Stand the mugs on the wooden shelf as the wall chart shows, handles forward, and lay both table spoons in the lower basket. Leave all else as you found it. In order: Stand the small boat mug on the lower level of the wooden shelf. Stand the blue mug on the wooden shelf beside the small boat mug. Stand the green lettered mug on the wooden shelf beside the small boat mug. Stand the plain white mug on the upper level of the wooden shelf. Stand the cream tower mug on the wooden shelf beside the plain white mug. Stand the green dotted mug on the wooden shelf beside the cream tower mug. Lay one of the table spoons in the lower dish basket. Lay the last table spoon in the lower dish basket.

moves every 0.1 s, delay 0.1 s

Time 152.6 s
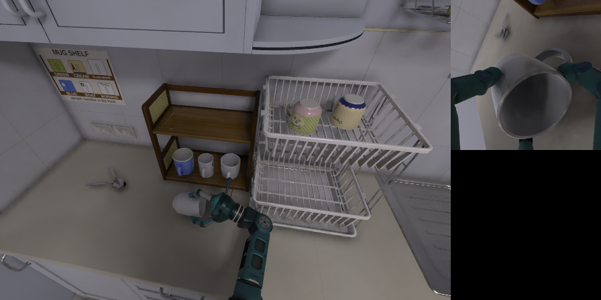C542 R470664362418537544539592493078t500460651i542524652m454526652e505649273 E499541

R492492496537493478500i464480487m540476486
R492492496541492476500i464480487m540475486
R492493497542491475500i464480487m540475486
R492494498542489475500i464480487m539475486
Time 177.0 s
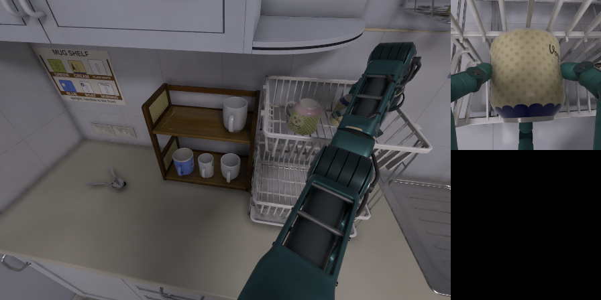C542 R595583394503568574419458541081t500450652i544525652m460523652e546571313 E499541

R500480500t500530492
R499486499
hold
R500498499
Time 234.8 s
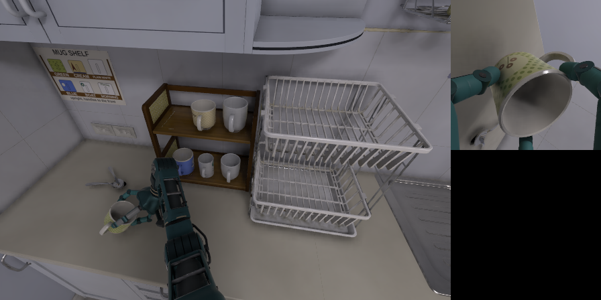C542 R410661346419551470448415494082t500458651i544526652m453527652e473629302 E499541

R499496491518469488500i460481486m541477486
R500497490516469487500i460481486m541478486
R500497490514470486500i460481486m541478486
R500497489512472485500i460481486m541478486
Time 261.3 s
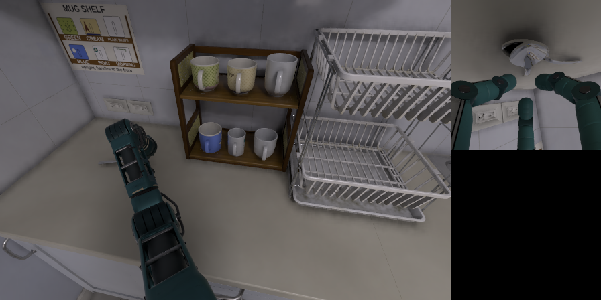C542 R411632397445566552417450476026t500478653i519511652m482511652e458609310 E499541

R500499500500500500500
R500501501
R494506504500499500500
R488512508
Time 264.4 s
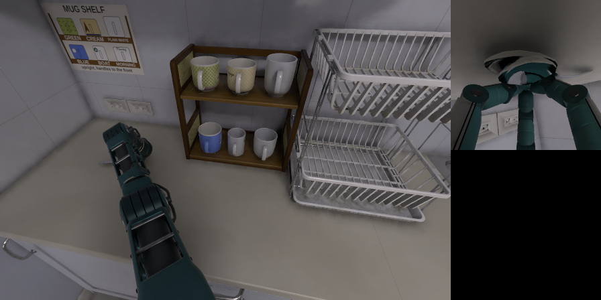C542 R403639403445566551417450476004t500489653i511506653m494504651e454598313 E499541

R500478500
R500485500i486490491m507496496
Ri486490491m506497496
R500499500i486490490
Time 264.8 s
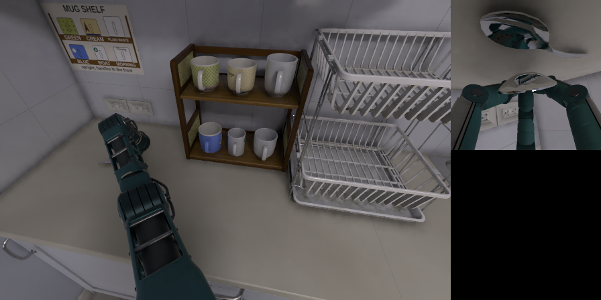C542 R403631404445566551417450476003t500489652i511506653m495503650e454596314 E499541

Ri486490490
R502499499i486489491m506497497
R508496498500498500500t501511494i486489491m506497497
R517493498500497499500t501510495i488490492m504498498
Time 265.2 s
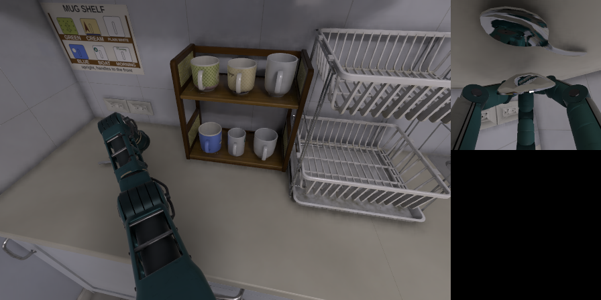C542 R403631403445566551417450476003t500489652i510506652m495503650e454596314 E499541

R531488496501496499500t501508496i490491494m502500500
R543485493501495498500t501508496i490491494m502500500
R555482489502493498500t501509495i488490492m503499499
R561480487504492498500t501510495i487489491m504498498
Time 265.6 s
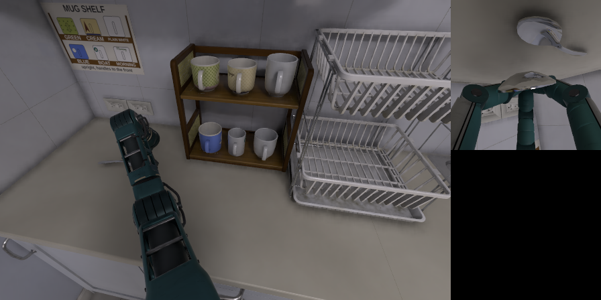C542 R415627401444567548418452471004t500489652i511506653m494503651e460605314 E499541

R566480485505492498500t501511494i486488490m506498497
R566481485506492498500t501512494i485487490m506497497
R566481485506492499500t501512494i486487490m505498497
R565482484507492498500t501512494i486488490m505498497
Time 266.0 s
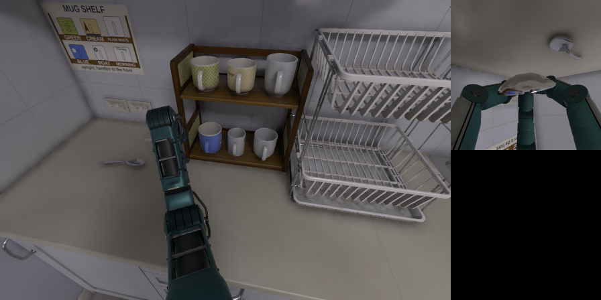C542 R440619396440565547420456459003t500489652i510506653m495503651e475616313 E499541

R565482481508493498500t501512494i487488490m505498497
R564483478508493497500t501512494i486487490m504498498
R563483475508493497500t501512494i487487490m504499498
R561484472508493497500t501512494i487487490m504499498
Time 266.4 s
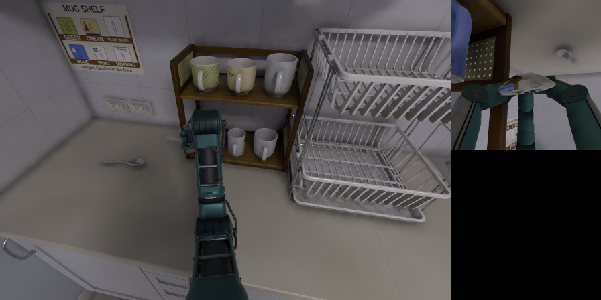C542 R466611388437562548424464447003t500489652i510506652m495503650e491622311 E499541

R560486469508494496500t501512494i487487490m504499498
R559487467509494495500t501512494i487487490m504499498
R559487466509494495500t501512494i487487490m503499499
R559487466509495495500t501512494i487487490m503499499
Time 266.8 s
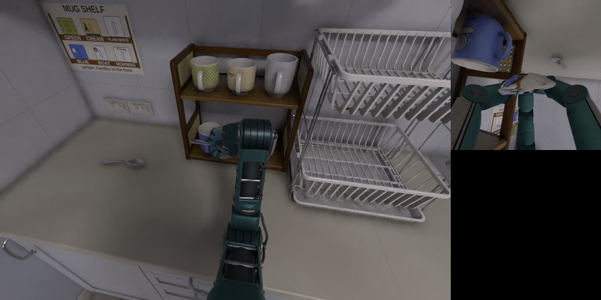C542 R491605375437560549427475436003t500489652i510506652m494503650e509626307 E499541

R558488465508496495500t501512494i487487490m503499499
R557489463507497495500t501510495i488488492m501500500
R556491462506499495500t501509495i490489492m501501500
R556493462505502495500t501509496i490490493m501501500
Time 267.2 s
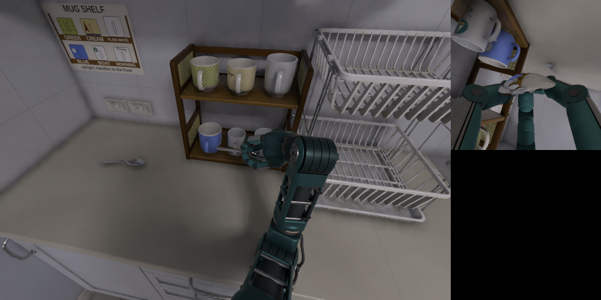C542 R515600361438558553430489430003t500489652i510506652m494503651e527627299 E499541

R557495466503503495500t501510495i490489493m501501500
R558497470501503495500t501510495i489489492m501500500
R560498476499502495500t501510495i489489492m501500500
R561498480496502495500t501510495i489489492m501500500
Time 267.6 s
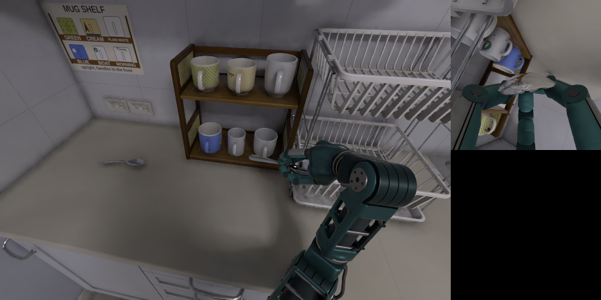C542 R539598346444560558427497432004t500489653i510506652m494504651e543626287 E499541

R557498484495501495500t501510495i489489492m501500499
R550497487494501496500t501510495i488489492m502500500
R542498490494501496500t501510495i488489492m502500500
R536498494493502497500t501510495i489489492m502500500
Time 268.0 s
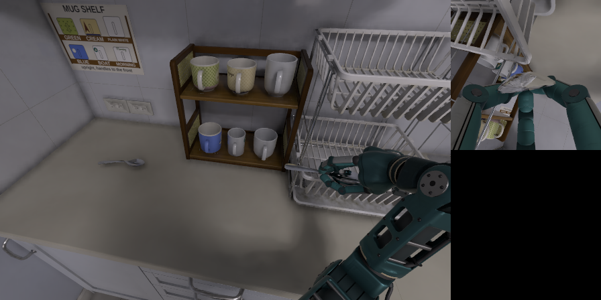C542 R562597339449566555426498433004t500489653i510506652m493504651e555619281 E499541

R529499501493503498500t501510495i489489492m502500499
R525499508494505500500t501510495i489489492m502500499
R520501519494507501500t501511494i487488491m503500499
R518502529494509503500t501510494i488488491m501500499
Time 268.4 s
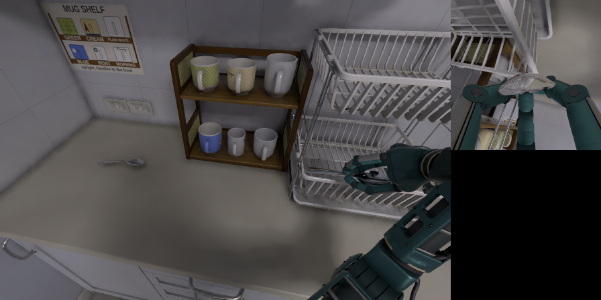C542 R574597338452572550424494436004t500489653i510506652m494504651e560611282 E499541

R517506541497511504500t501511494i488488491m502500499
R517511549500512505500t501512494i487487490m504499498
R515518551502511507500t501512494i487487490m505499498
R512523549503511509500t501512494i487487490m504499498
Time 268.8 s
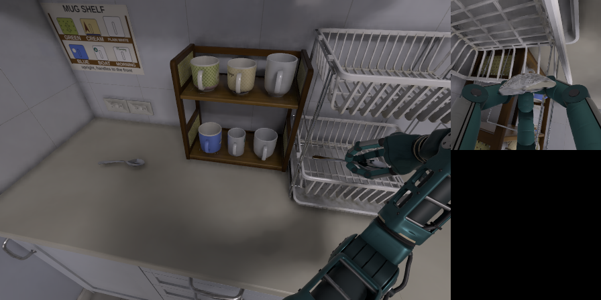C542 R583599353455572553416485448004t500489652i510506652m494504651e559606289 E499541

R510530546503512512500t501512494i487487490m504499498
R508535543501514515500t501512494i487487490m504499499
R506536537497515516500t501512494i487487490m503499499
R505531532494515515500t501512494i487486490m503499499
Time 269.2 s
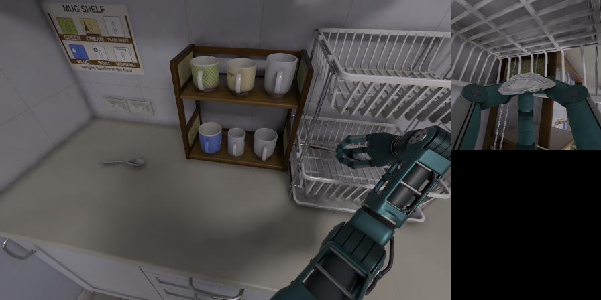C542 R587611372452563561412472461003t500489652i510506652m494504651e556604294 E499541

R503524526492513512500t501512494i487486490m503500499
R501518520491511509500t501512494i487486490m503500499
R499516514492509506500t501512494i487486490m503500499
R499515509494506504500t501512494i487486490m503500499
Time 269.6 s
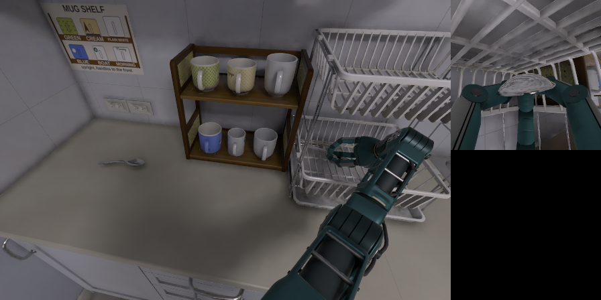C542 R589621382452561563414454478003t500489652i510506652m494504651e555596300 E499541

R499515505496503502500t501511495i489488492m502500499
R500513502t501509496i491490494m501500500
R500509501t501509496i491490494m501500500
R500504500500501500500t501510495i489489492m501500500
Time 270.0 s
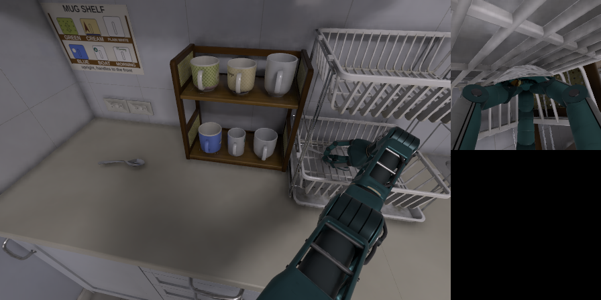C542 R589628386453563562415448488004t500488653i510506652m494504651e554592302 E499541

Rt501510495i489489492
Rt501510494i489489491m502500499
Rt501508496i491491494m502500499
Rt500503499i497497499m501500500
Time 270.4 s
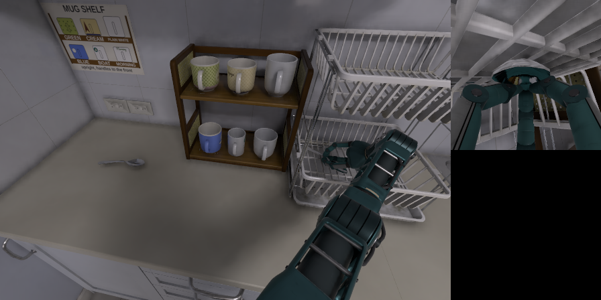C542 R589629386453563562415448489004t500488653i510506652m493504651e554593302 E499541

Rt500499500i501500500m499500500
Rt500499500i501501500m499501500
Rt500498499i501501499m498501500
Rt500498499i502501499m497502500
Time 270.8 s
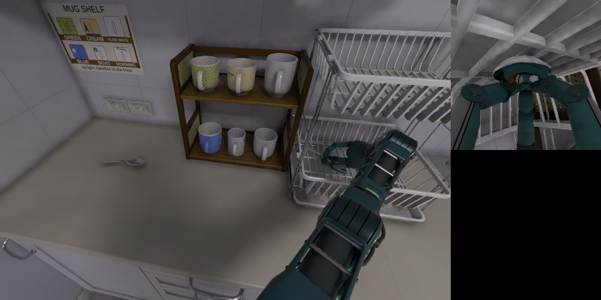C542 R589629386453563562415448489007t500486653i512507653m493504651e554593302 E499541

Rt500495500i505503500m494504501
Rt500493500i507504500m491505501
Ri504503500
Rt500496500
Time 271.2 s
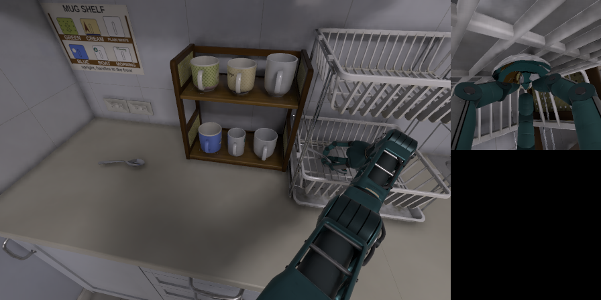C542 R589629386453563562415448489016t500483653i515509652m488507652e554593302 E499541

Rt500497500m497501500
Rt500497501
Rt500497501
hold
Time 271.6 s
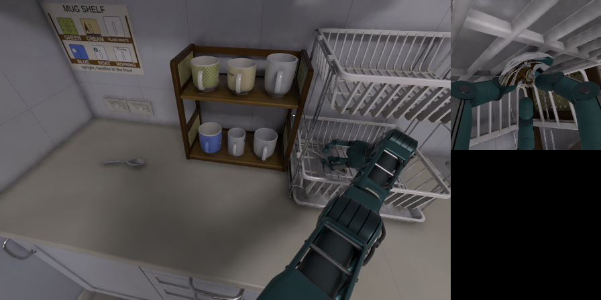C542 R589629386453563562415448489025t500480651i518511652m482510652e554593302 E499541

Rt500497501
hold
R503497497t500496501
R508491490t500496502
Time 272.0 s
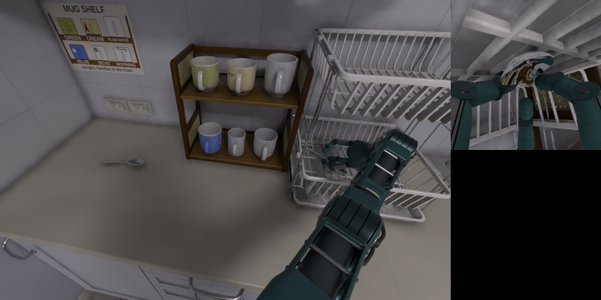C542 R589628386453563562415448489025t500480652i518511652m482511652e554593302 E499541

R511485485501499499500
R509483484502498499500t500501500
R503484487505494497500t500503499
R496484490509490495500
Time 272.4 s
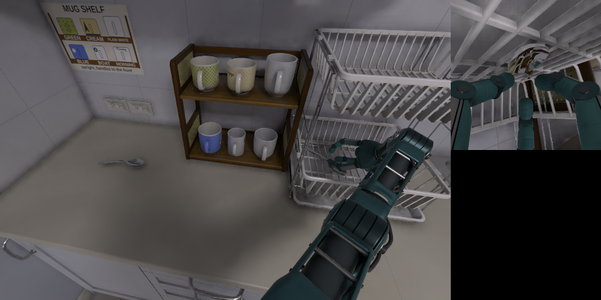C542 R592625381454563562415449488028t500476653i518511652m482511652e556594299 E499541

R487482490511485492500
R480478486512482490500
R473472480511480489500
R467468472508480488500
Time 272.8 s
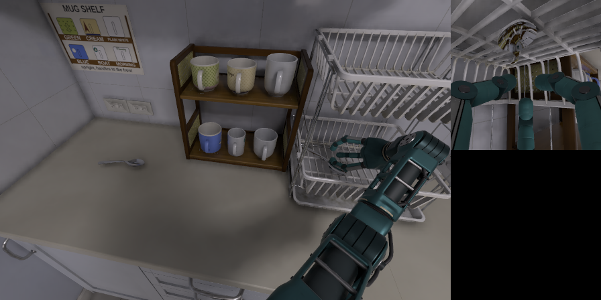C542 R588616376448559562414462465026t500478653i518511652m482511652e556602295 E499541

R463468466506482489500
R462473460505485492500
R461480458505488495500
R460486458505490497500
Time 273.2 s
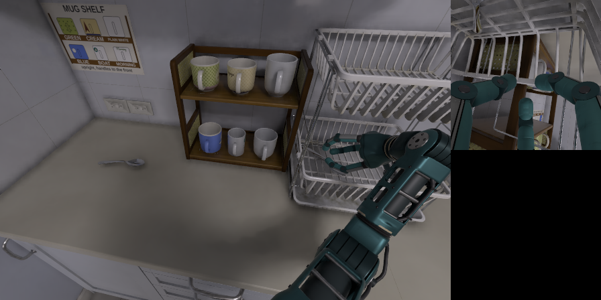C542 R574604363444562555421480442026t500478653i518511652m482511652e555610291 E499541

R458491463505491499500
R457495470505491499500
R455498478505491499500
R452500486504491499500
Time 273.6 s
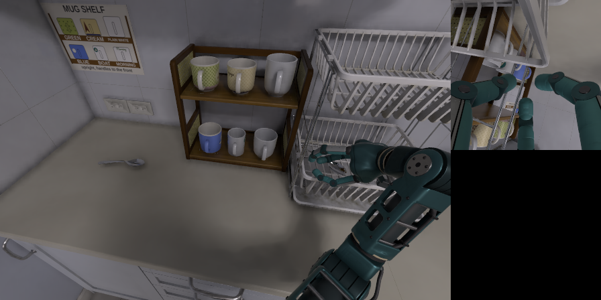C542 R557600348440561552428488431026t500478653i518511652m482511652e551619286 E499541

R449500494504491499500
R448500502503491499500
R447502510502490499500
R445503519500488499500
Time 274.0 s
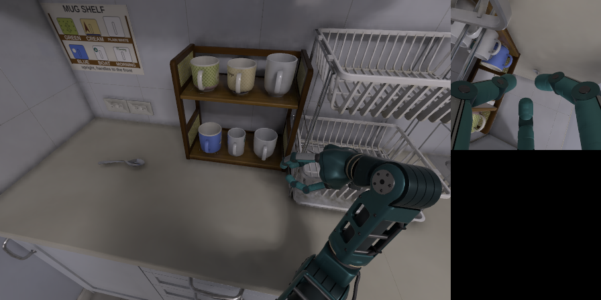C542 R539600344436560549436494424026t500478653i518511652m482511652e544626287 E499541

R443505525499488499500
R441508529497490499500
R439511530495492499500
R438512529494494499500
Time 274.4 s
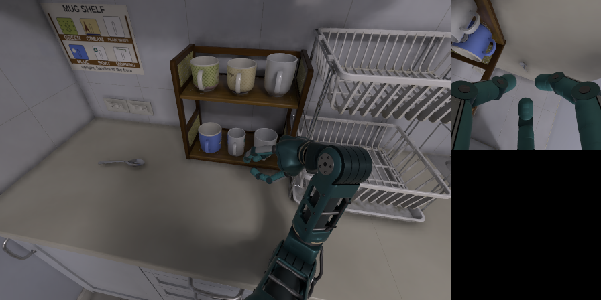C542 R513602353430561537450494414026t500478653i518511652m482511652e531627297 E499541

R439513528494495499500
R439514527494496499500
R439515526494497498500
R438516525495498498500
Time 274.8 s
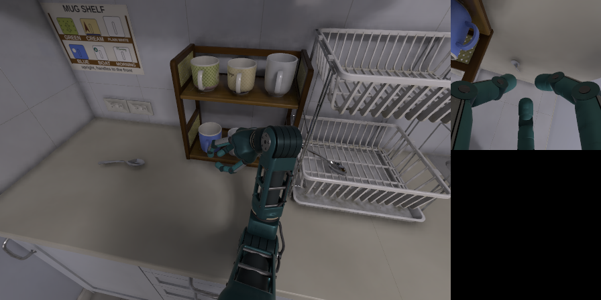C542 R491607363429565526456488411026t500478653i518511652m482511652e513627306 E499541

R438517524496499499500
R438517523496499499500
R438518522497499499500
R438518522497500499500
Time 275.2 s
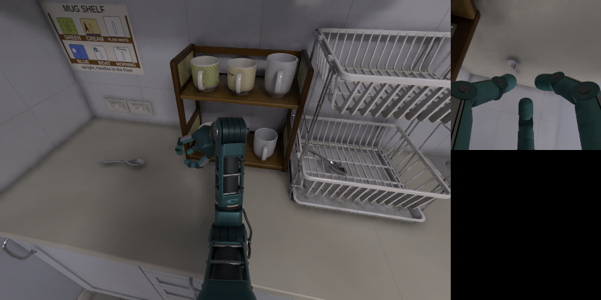C542 R462615375429568518459481411026t500478653i518511652m482511652e496625309 E499541

R438518522
R438518521499501499500
R441518520
R444517518500501500500
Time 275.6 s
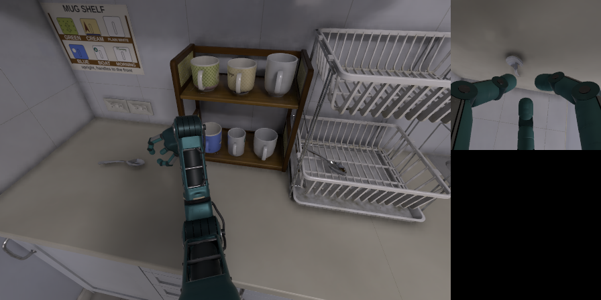C542 R437622383430570515460479411026t500478653i518511652m482511652e481622310 E499541

R451516516500502500500
R457514514
R464511512
R471509510501501500500
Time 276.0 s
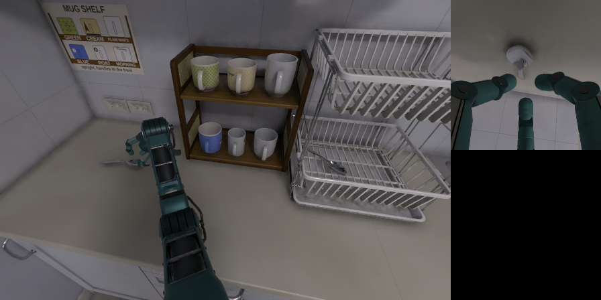C542 R418629389431571515459478412026t500478653i518511652m482511652e469616311 E499541

R481507506
R492503503501501500500
hold
hold
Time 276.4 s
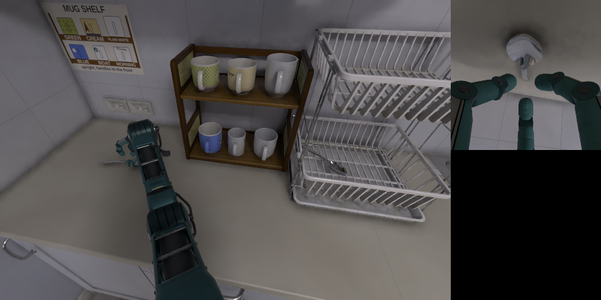C542 R407632392432571516458479412026t500478653i518511652m482511652e464612312 E499541

hold
hold
R493506502
R486513503
